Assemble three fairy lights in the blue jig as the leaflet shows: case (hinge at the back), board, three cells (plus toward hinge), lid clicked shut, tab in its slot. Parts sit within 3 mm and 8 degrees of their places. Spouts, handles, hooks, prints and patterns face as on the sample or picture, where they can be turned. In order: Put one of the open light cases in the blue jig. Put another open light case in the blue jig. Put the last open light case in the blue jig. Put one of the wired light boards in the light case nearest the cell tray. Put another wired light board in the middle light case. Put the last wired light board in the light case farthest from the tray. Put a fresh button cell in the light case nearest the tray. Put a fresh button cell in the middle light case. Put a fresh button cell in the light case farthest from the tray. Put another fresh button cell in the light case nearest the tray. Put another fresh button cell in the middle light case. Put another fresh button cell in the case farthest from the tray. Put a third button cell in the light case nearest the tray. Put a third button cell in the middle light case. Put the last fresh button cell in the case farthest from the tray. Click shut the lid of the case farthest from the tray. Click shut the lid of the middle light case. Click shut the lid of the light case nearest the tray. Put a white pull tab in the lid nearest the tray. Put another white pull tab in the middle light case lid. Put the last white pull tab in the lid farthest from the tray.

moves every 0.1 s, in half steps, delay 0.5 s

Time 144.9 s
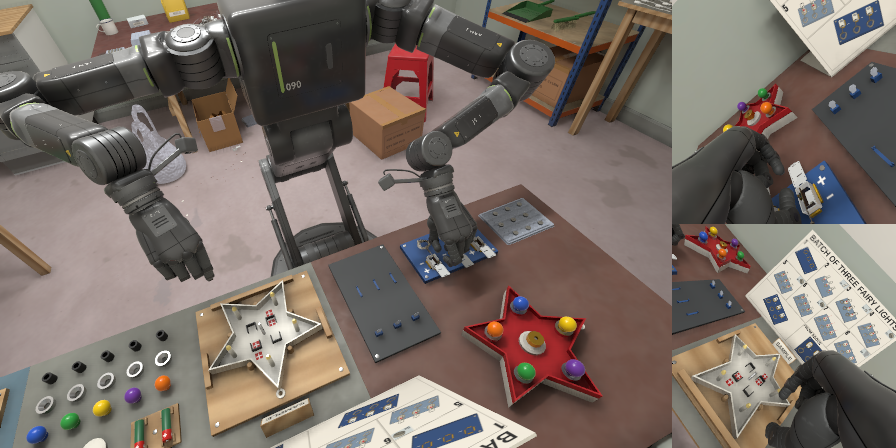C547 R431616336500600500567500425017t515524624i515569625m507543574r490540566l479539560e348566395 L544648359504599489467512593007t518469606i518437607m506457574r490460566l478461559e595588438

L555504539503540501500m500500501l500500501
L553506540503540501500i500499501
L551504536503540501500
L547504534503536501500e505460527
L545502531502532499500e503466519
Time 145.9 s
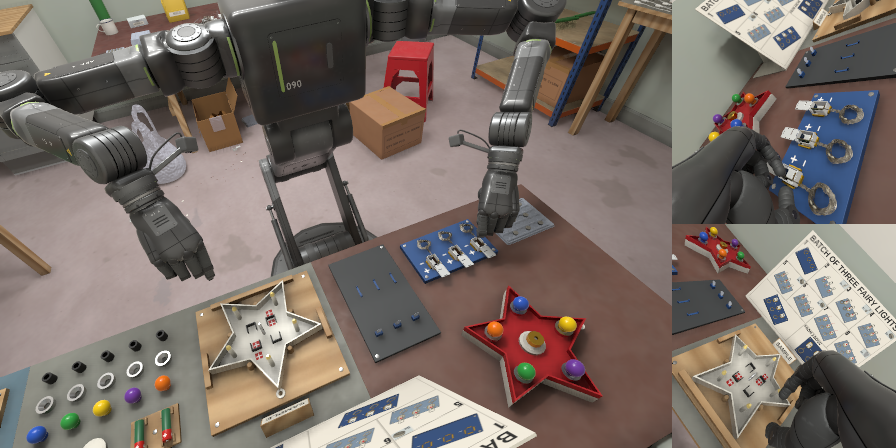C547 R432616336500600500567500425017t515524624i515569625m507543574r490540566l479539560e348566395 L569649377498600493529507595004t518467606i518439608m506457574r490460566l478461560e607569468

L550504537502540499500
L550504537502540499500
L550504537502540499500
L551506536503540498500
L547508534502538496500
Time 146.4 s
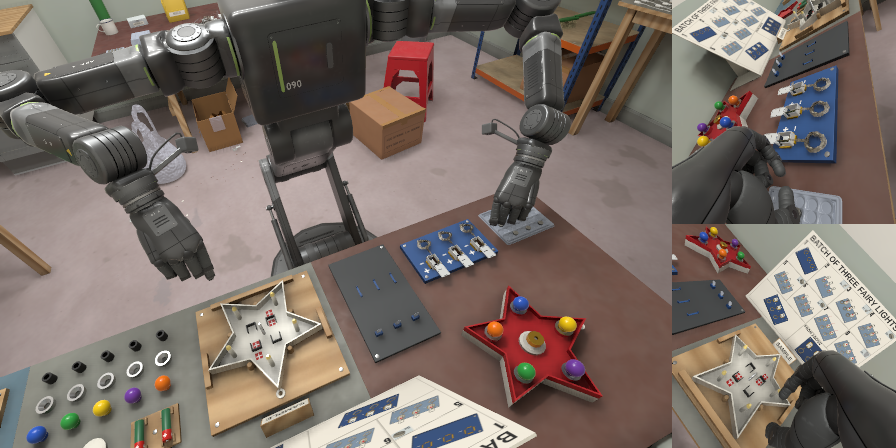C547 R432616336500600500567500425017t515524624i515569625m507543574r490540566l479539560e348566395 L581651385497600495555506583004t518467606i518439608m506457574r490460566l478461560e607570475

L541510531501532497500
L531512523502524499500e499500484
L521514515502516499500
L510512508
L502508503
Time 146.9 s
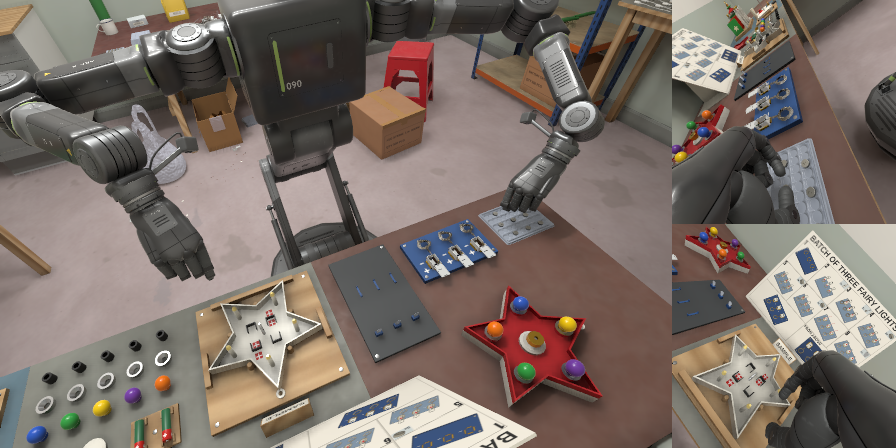C547 R432616336500600500567500425017t515524624i515569625m507543574r490540566l479539560e348566395 L596652397497600498583503555004t518467606i518439608m506457574r490460566l478461560e607572476

L500502500
hold
hold
hold
hold
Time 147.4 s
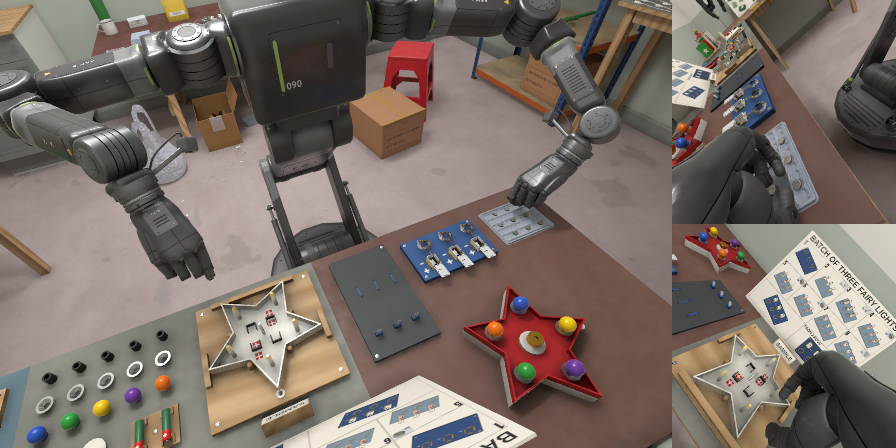C547 R432616336500600500567500425017t515524624i515569625m507543574r490540566l479539560e348566395 L603656402498600499593502538004t518467606i518439608m506457574r490460566l478461560e607573472

L499500498
hold
L497500499
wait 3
L499500503
L499502503
L499504506
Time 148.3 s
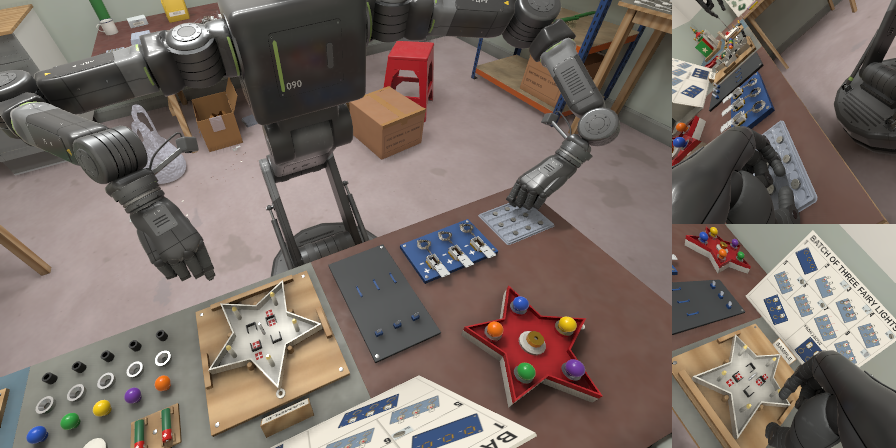C547 R432616336500600500567500425017t515524624i515569625m507543574r490540566l479539560e348566395 L603656402498600499592502538004t518467606i518439608m506457574r490460566l478461560e607573472

L498506508
L498508508
L498508504
L500506500
L500506500
L500504500
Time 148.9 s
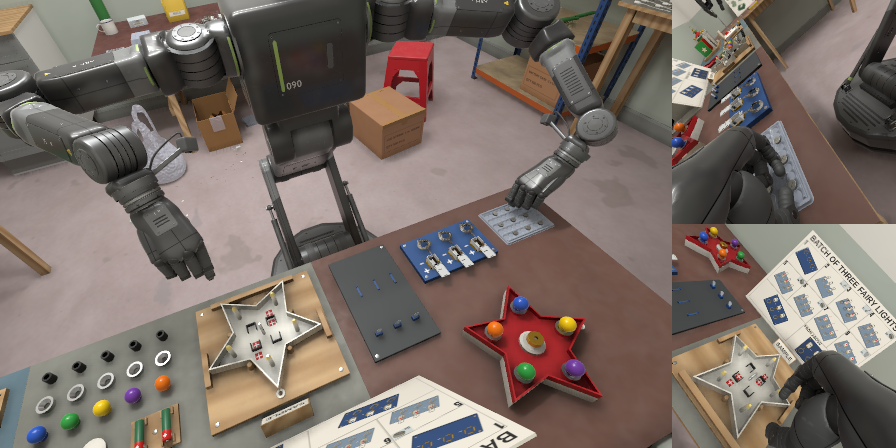C547 R432616336500600500567500425017t515524624i515569625m507543574r490540566l479539560e348566395 L603657403498600499592502538004t518467606i518439608m506457574r490460566l478461560e607574473

L500502500
hold
hold
Li500501500
Lt500496501i501505500
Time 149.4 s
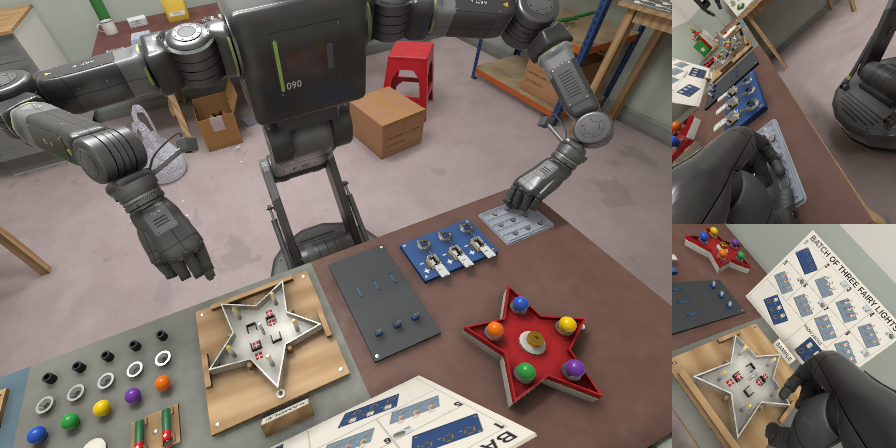C547 R432616336500600500567500425017t515524624i515569625m507543574r490540566l479539560e348566395 L603660404498600499592502538004t518467606i518439608m506457574r490460566l478461560e607574473

hold
Li501505500
Lt500502500i500501500
Lt500500498i500503498m500500498r500500498l501500499
Lm500500497r500500497l501500497
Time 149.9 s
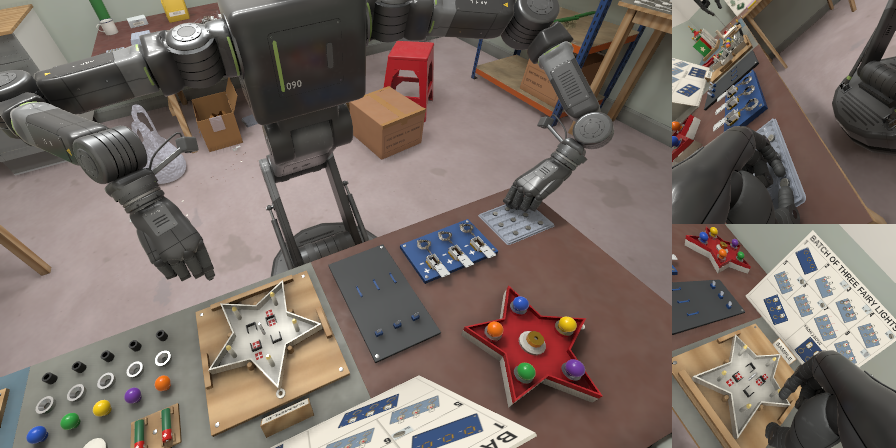C547 R432616336500600500567500425017t515524624i515569625m507543574r490540566l479539560e348566395 L603660404498600499592502538004t518467606i518439608m506457574r490460566l478461560e606575473

Lt500498499m500500497
Lm500500497r500500497
L500492500m500500497r500500497l500500498
L499484498m500500497
L495478492503494501500
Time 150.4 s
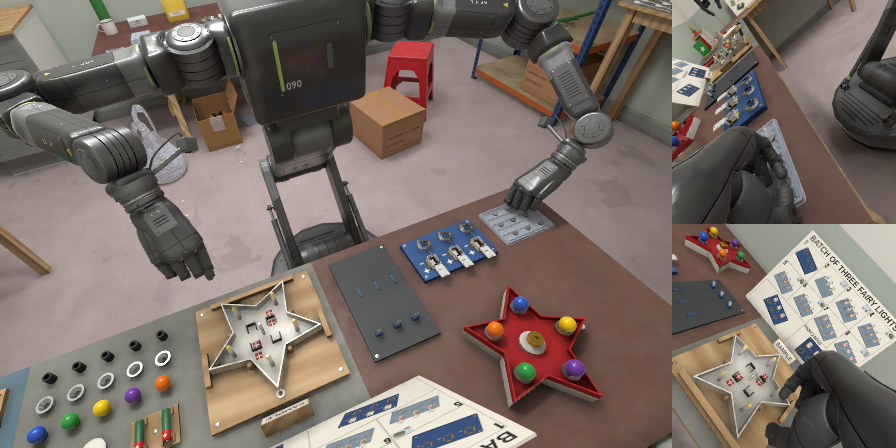C547 R432616336500600500567500425017t515524624i515569625m507543574r490540566l479539560e348566395 L603660404498600499592502538000t518465606i519443608m506457574r490460566l479461560e606575473

L488476481508488502500t500497499i500503499m500499498r500499498l500499499
L483482466513480506500
L477490456517474508500
L475496449519470512500
L474496448519468512500
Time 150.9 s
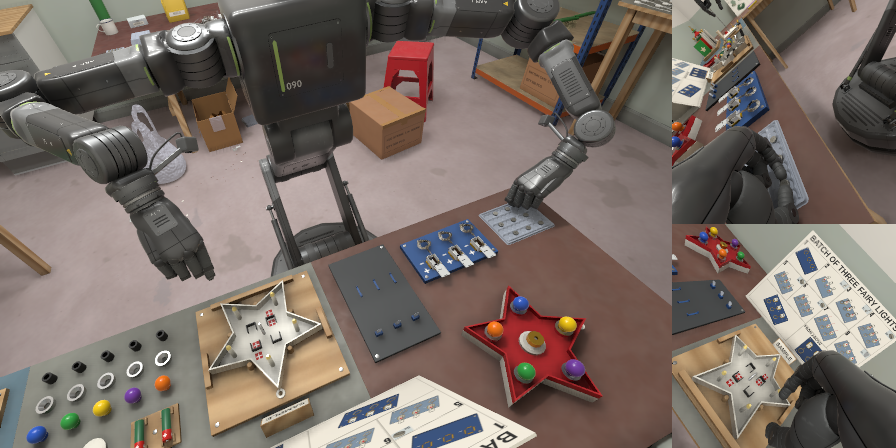C547 R432616336500600500567500425017t515524624i515569625m507543574r490540566l479539560e348566395 L603658404498600500592502539000t518465606i519443608m506457569r490460561l479461556e607574473

L475498449517468513500e493502455
L476498451516468514500
L476496451514468515500
L475498452515468516500
L476498451513468518500
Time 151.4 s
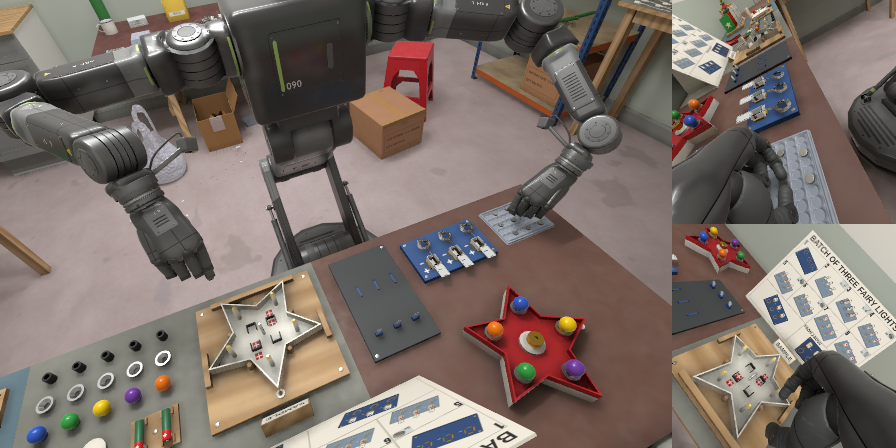C547 R432616336500600500567500425017t515524624i515569625m507543574r490540566l479539560e348566395 L597655394489599513581501558001t517465606i518443608m506456567r490459560l479460555e606574466

L476498451513468518500e489524471
L475498452512470519500e488532477
L476498454512470519500e487530480
L479500459508470516500e490528485
L480504465507474515500e490530492
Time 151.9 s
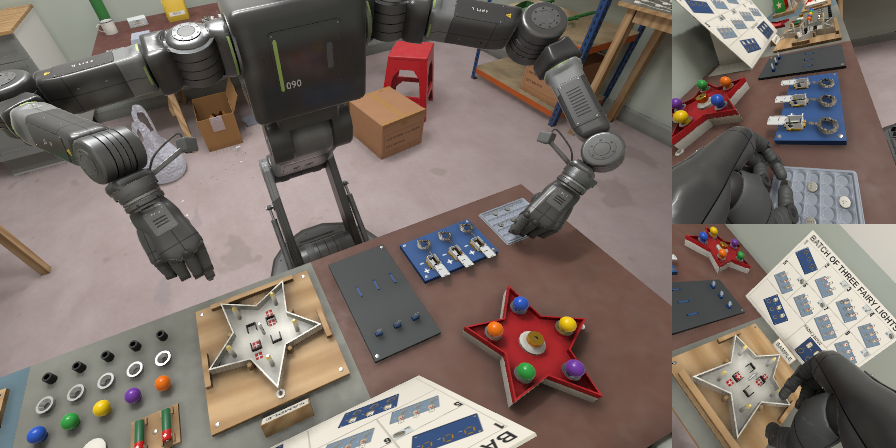C547 R432616336500600500567500425017t515524624i515569625m507543574r490540566l479539560e349565395 L590654381471593522561501579001t517465606i518443608m506456567r490459560l479460555e604576455

L488508477505482511500e491528494
L493508488502492506500e493520497
L498504497
hold
hold
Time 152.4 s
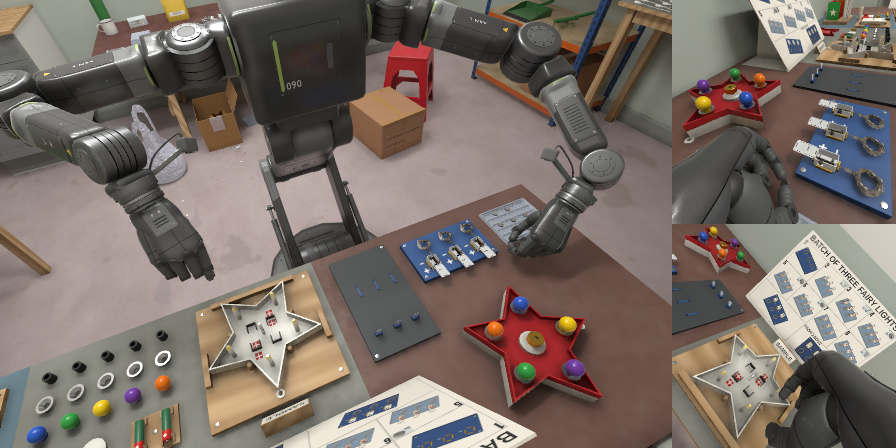C547 R432616336500600500567500425017t515524624i515569625m507543574r490540566l479539560e348565395 L583654368450584520537500593001t517465606i518443608m506456567r490459560l479460555e601583448

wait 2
L497504502
L495510503500498500500
L492510505
L492508505
L493504504
